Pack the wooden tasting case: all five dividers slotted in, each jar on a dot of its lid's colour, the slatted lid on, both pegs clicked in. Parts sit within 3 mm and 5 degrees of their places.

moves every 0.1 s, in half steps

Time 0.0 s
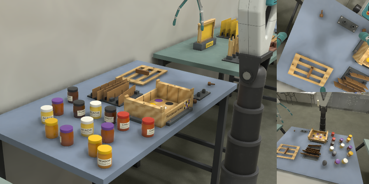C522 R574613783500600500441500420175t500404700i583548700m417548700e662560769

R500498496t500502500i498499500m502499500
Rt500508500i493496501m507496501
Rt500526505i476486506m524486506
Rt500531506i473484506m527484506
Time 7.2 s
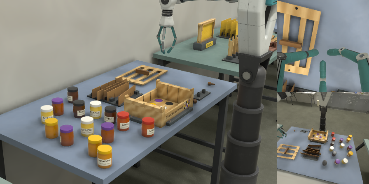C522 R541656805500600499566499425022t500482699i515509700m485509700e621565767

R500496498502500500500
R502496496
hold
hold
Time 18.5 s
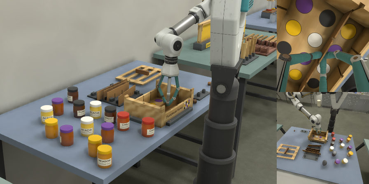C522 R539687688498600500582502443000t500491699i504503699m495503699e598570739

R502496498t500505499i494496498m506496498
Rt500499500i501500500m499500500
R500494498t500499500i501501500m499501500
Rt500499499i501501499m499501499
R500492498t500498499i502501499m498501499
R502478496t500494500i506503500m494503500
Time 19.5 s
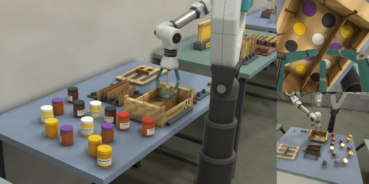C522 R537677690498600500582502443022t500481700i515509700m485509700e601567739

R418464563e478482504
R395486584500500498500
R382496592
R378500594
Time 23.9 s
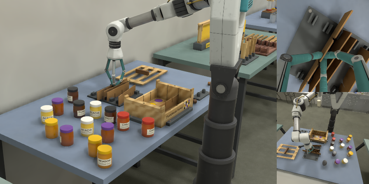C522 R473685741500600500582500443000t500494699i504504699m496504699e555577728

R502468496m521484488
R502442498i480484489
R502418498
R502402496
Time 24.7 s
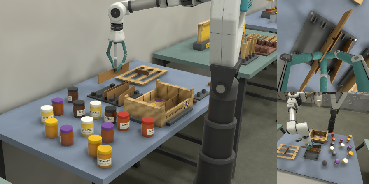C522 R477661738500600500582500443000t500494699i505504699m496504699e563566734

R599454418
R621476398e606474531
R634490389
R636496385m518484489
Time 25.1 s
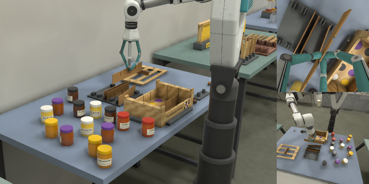C522 R496657723499600501582501443000t500493699i505503699m496504699e579562739

R636498383
R634498385
R632500387500500498500
R612508403
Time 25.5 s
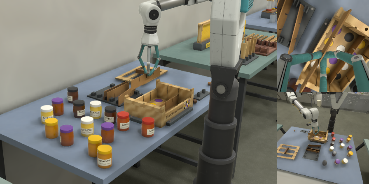C522 R518657704499600501582501443000t500493699i505503699m496503699e594560740

R578524430i482483489m518483489
R543528461
R517522483
hold
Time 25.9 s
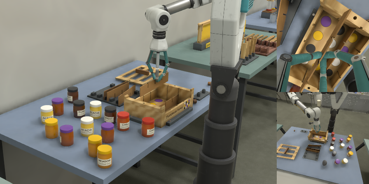C522 R525661698500600501582500443000t500493699i505503698m496503699e598562740

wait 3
Rt500520492i483483490m517483490
hold
R500498498
hold
hold
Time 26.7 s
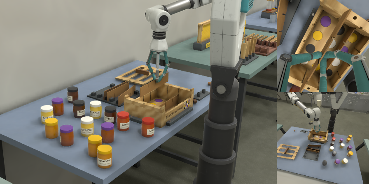C522 R525661698500600501582500443000t500493699i505503698m496503699e598562740

R501506494502502502500
R501516492504504502500
R501520492e494500499
R501518494t500521491i484482490m516482490
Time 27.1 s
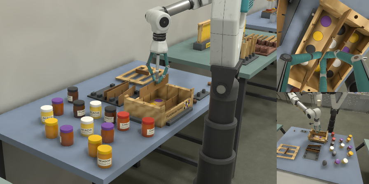C522 R525663697499600502581502442000t500493699i505503698m496503699e597562740

R500514496502502500500
R501510494
R501510494
R500514496
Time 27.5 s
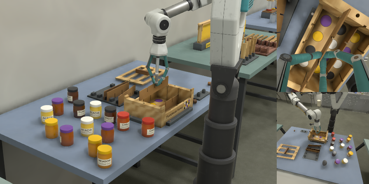C522 R525666697499600503581502441000t500493699i505502698m496503699e596563740

R502526500498500502500
R504540500496500504500
R504558500
R504570500
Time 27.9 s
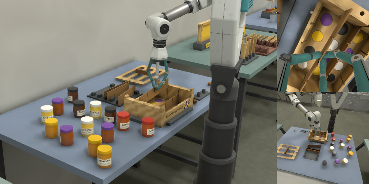C522 R525672697498600501581502441000t500492699i505502698m496503699e596564740

R502572498i485482491m515482491
R500564498
R500550496
R500536498
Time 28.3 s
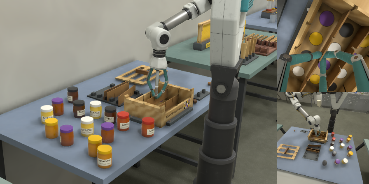C522 R525683697498600500581502441000t500492699i505502699m496503699e593569739

hold
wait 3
Rt500511496i493491496m507491496
Rt500501500i500500501m501500500
R502496498t500499500i501500500m499500500
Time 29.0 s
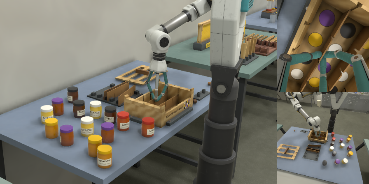C522 R525685697498600501581502441001t500491700i506504699m495504699e592570739

R502494498t500499500i501500500m499500500
Rt500498499i502500499m498500499
R500492496t500498499i503501499m497501499
R500480496t500491500i509504500m490505500
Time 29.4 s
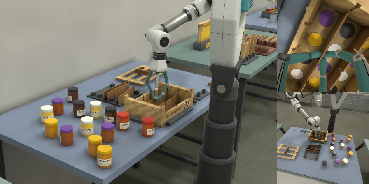C522 R526685697498600501581502441007t500488699i508505698m493505699e593570739

R498464498i509505501m490505501
R492444501500498500500t500495501i506504501
R479434510500496500500m498501500
R449446530500492498500e486476505
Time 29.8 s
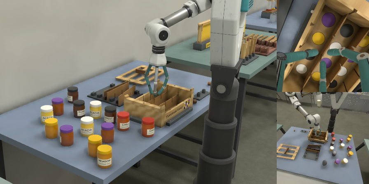C522 R523676698498600500582502442024t500481700i516509699m484509699e594567739

R419470551500488498500
R392494567500482498500
R379506574500480498500t500500499
R379510576500480498500
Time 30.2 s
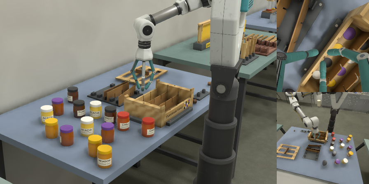C522 R506675710499600500587500450023t500482699i516509699m484509699e585567739

R388512571500482498500
R411510557500486500500
R437506539500490500500
R466502521502494502500
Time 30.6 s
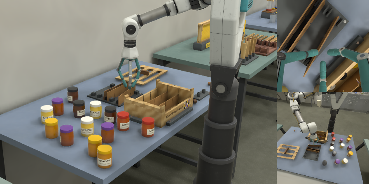C522 R492677719501600499591499457023t500482699i516509699m484509699e573570736

R485498507
hold
hold
hold
R500496496500500500500
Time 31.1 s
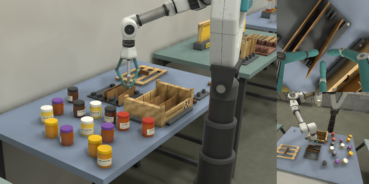C522 R491677720500600500591500458023t500482699i516509699m484509699e572570736

hold
R502502498
R502514498
R502526498
R502538498
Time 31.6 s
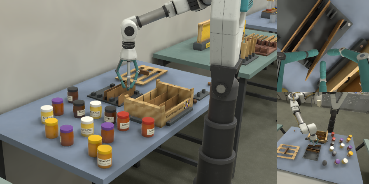C522 R491680720500600500591500458023t500482699i516509699m484509699e571571735

R502538498
R502534498
R502520498
R502510498
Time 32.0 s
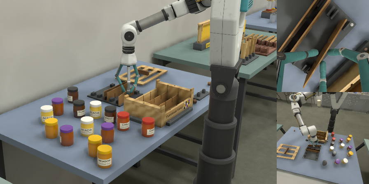C522 R491686720500600500591500458023t500482699i516509699m484509699e570574734

hold
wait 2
Rt500502500i498499500m502499500
Rt500504500i496498500m504498500
hold
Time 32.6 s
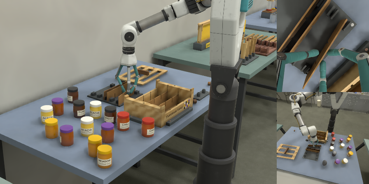C522 R491686720500600500591500458019t500484699i514508699m486508699e570574734

Rt500504500i496497500m504498500
Rt500504500i496497500m504497500
Rt500504500i496497500
Rt500504500i496498500m504497500
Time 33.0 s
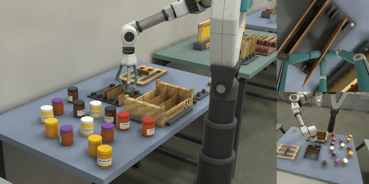C522 R491686720500600500591500458008t500489699i509505699m491505699e570574734

Rt500504500i496498500m504498500
Rt500500501i495498500m504498500
Rt500499500i500499500m504497500
Rt500504498i496497498m504497498
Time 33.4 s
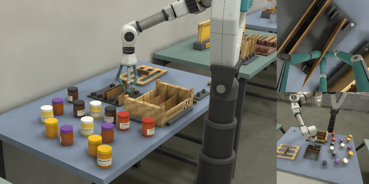C522 R491686720500600500591500458003t500489700i506504700m494504700e570574734

Rt500513495i486491493m514492493
Rt500521492i476486488m523487488
Rt500522491i473484486m526485486
R500494496i474485486
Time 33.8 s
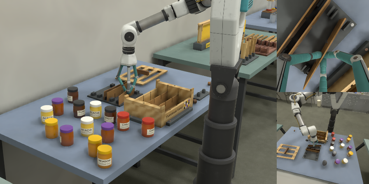C522 R491686720500600500591500458000t500493698i504503699m496503699e570574734

R500480496
R502460496e505480506
R504436496500496500500
R512420495500490500500
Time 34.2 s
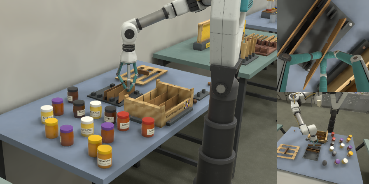C522 R491681720500600500591500459000t500493698i504503699m496503699e571571735

R533418487500474500500
R556426479500454500500
R585450469500432500500
R601470464500416498500
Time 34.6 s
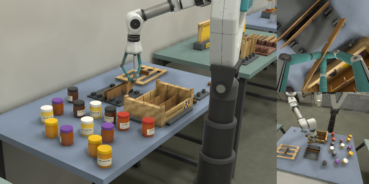C522 R498669718499600500598501479000t500493698i504503699m496503699e580565738

R612488459500408498500
R614494459500404498500
R616496458498404500500
R616496458498404500500
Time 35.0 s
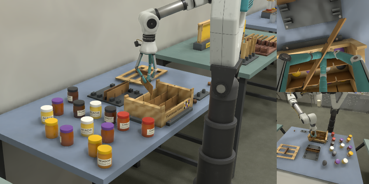C522 R517668711500600500595500532000t500493698i504503699m496503699e594562740

R614496457498404500500
R608498461500408498500
R587506467500426498500
R560514477500450498500
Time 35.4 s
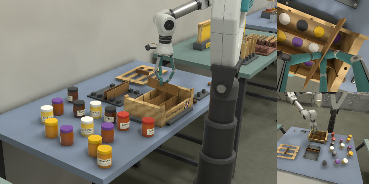C522 R535668705500600500566500575000t500493698i504503699m496503699e608560740

R531514487500474500500
hold
R504502496498496500500
R502498496
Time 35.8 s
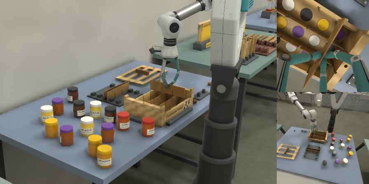C522 R538670704500600500557500582000t500493698i504503699m496503699e611560739

hold
hold
R498506498502504496500
R496514498502506494500
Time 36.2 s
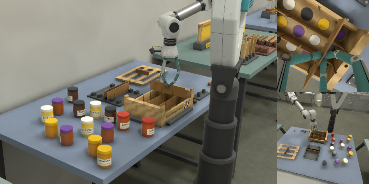C522 R539670704500600499557501582000t500493698i504503699m496503699e610560739

R496520496502504494500e472508502
R496518498502502496500e480502502
R498512498
R500508498
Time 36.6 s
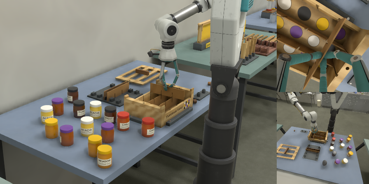C522 R538674704503600500559498581000t500493698i504503699m496503699e606561740

R500508496502500502500
R502510496504500504500
R504514496
R504520496
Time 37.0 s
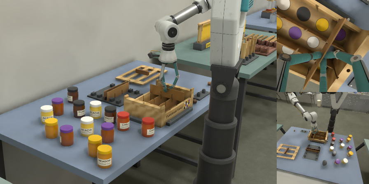C522 R538676704502600502559498581000t500493698i504503699m496503699e606561740

R502530496502500502500
R500540496
R502544496
R504544496
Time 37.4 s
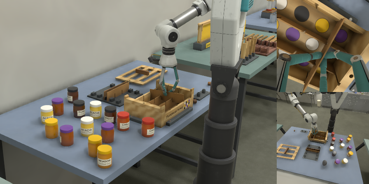C522 R538681704501600502559498581000t500493698i504503699m497504699e604563740

R502538496
R502528498
R500516498
hold
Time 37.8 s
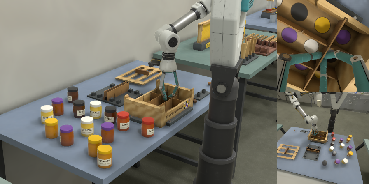C522 R538686704501600502559498581000t500493698i504503699m497503699e602565740

hold
Rt500515494i480488490m519488490
R500500498t500505498i493496497m507496497
Rt500499500i501500500m499500500
R502498498t500499500i501500500m499500500
Rt500498500i501500500m499500500
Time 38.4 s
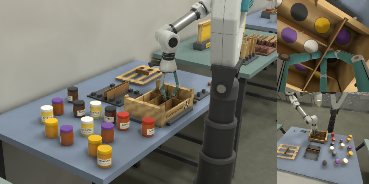C522 R538687704501600502559498581003t500491698i506505699m495505699e602565740

R502492498t500498500i502501500m499501500
R500476496t500495500i506503500m494503500
R498458498500498500500t500494501i506503500m493503500
R486438503500490500500i505502500
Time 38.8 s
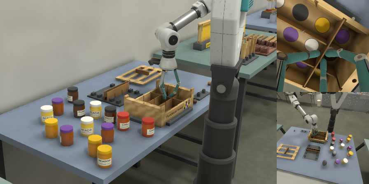C522 R538683704501600502558498581015t500485699i511507699m489508699e603564740

R467430511500476500500t500499501
R436444527498450500500
R404468538498426500500i501500500
R384488548498410500500e422504501
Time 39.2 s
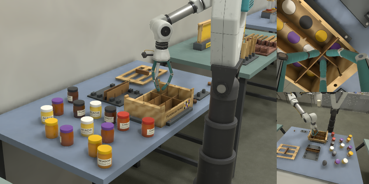C522 R527675709500600502533498594017t500485700i513508699m487508699e601562740

R373498554498402500500
R373502554500400500500
R373502554500400500500
R373502554500400500500
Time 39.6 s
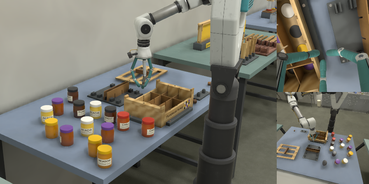C522 R506676718500600501478499597017t500485700i513508699m487508699e585564739

R373500554500400500500
R373500552500400500500
R381500550500404500500
R402500540500422500500
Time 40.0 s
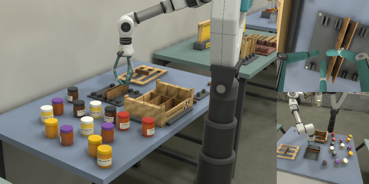C522 R485676727501600500430500571017t500485700i513508699m487508699e568567735

R429500528500442502500
R461500515500466502500
hold
hold
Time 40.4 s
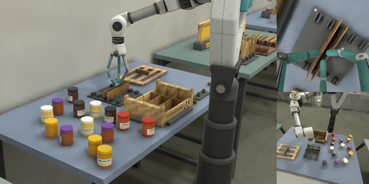C522 R478677730500600500417501556017t500485700i513508699m487508699e561569732

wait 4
R502496498
hold
hold
R502506496
R502518496
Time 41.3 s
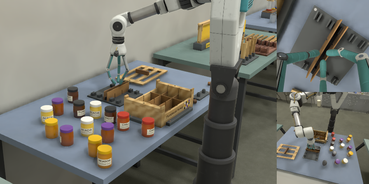C522 R478677730500600500417500556017t500485700i513508699m487508699e561569732

R502532496e489512493
R502538498e487516491
R500534498
R500524498
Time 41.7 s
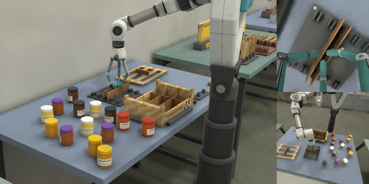C522 R478682730500600500417500556017t500485700i513508699m487508699e559571731

R502514496
hold
hold
hold
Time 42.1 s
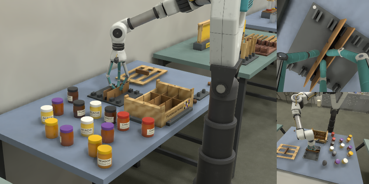C522 R478685730500600500417500556017t500485700i513508699m487508699e559572731

Rt500503500i498499500m501498500
Rt500505500i496498500m503497500
Rt500505500
Rt500505500i496498500m504498500
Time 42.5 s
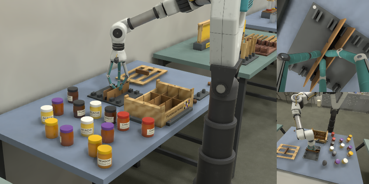C522 R478685730500600500417500556010t500489700i510506699m490506699e559572731

Rt500505500i496497500m504498500
Rt500505500i496497500m504498500
Rt500500499i495497500m499500500
Ri495496500
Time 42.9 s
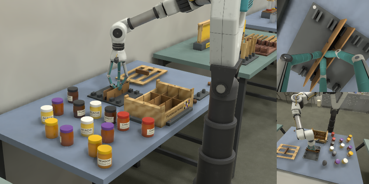C522 R478684730500600500417500556005t500492700i507505700m492505700e559572731

Rt500504499i498498499m502498499
Rt500513496i490493494m513492495
Rt500521492i481488489m522487490
Rt500524489i474483485m526484486
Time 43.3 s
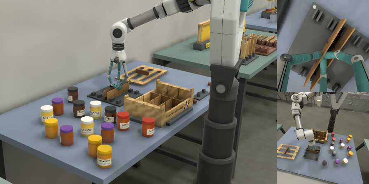C522 R478685730500600500417500556000t500494699i504504699m495505699e559572731

R500494498t500523490m523484487
R500480498m525484487
R500462496
R504438494502502500500
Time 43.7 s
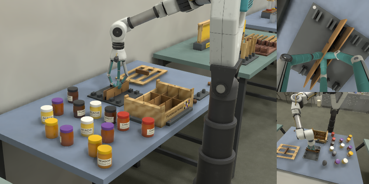C522 R478682730500600500417500556000t500494699i504505699m496505698e559571731

R511422489500506500500
R526416478500522500500
R547424462500540500500
R571446444500562500500
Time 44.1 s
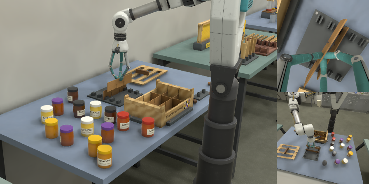C522 R481670728500600500423500563000t500494699i504505699m496505698e565565735

R590470427500580498500
R601486420500590498500
R605494416500594498500
R607496415500596500500
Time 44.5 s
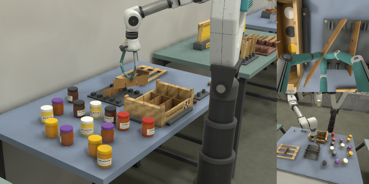C522 R497667716500600501460499592000t500494699i504505699m496505698e577562738

R607498415500596500500e569494512
R607496415500596500500e565492509
R605496415500596500500
R603496416498596500500
